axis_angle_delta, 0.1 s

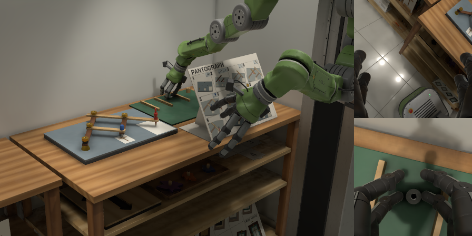R 155 -813 32, 21 -37 -90, -87 -49 0, 21, tips 18 -19 147, 18 18 147, -18 20 147, -18 -24 147. L 524 192 311, 41 -55 -73, -52 -80 31, 126, tips 18 74 147, 18 -74 147, -18 -74 147, -18 74 147. Base. Camera 1173 1157 809, -44 -81 -38, -88 47 2

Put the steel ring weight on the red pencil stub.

right position: -0.1 0.0 -0.2; rotation: -0.07 0.93 0.35 0.2; gripper: 1.1; thumb: 0.0 0.5 0.0; index: 0.0 -0.6 0.0; middle: 0.0 -0.5 0.0; ring: 0.0 0.6 0.0
left position: 0.0 0.0 0.0; rotation: 0.48 -0.88 0.01 0.1
base: 0.0 0.0 0.0
